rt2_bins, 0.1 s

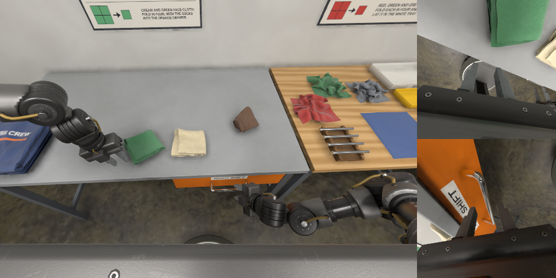R 373 -123 755, 55 37 -75, -80 -4 -60, 39. L 427 320 927, 5 -16 -99, 30 -94 17, 33. Base. Head 0 54. Camera 123 0 1486, 58 0 -81, 0 -100 0

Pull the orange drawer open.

0 130 129 125 129 128 128 165 128 128 128 128 128 128 179 128 128 128 128 128
